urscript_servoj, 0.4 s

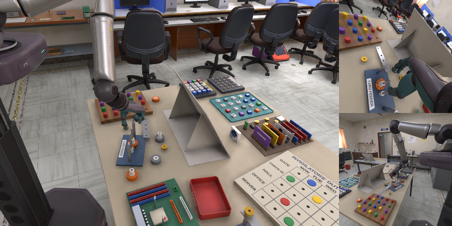R joints -26 79 -32 108 -50 -61 27, 463 63 137, 0 0 -100, 66 75 0, 50, tips 15 14 124, 24 79 125, 6 80 125, -10 40 66, -22 39 59. Torso joints 959. Camera 604 -729 749, 1 82 -57, 100 1 4
servoj([-0.4483, 1.3729, -0.5560, 1.8917, -0.8658, -1.0701, 0.4721])
rq_move(122)
set_thumb([0.015, 0.014, 0.124])
set_index([0.024, 0.079, 0.125])
set_middle([0.006, 0.080, 0.125])
set_ring([-0.010, 0.040, 0.066])
set_little([-0.022, 0.039, 0.059])
set_torso([0.959])

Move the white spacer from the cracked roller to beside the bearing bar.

servoj([-0.4379, 1.4012, -0.5434, 1.8860, -0.8359, -1.0787, 0.4480])
rq_move(123)
set_little([-0.021, 0.039, 0.059])
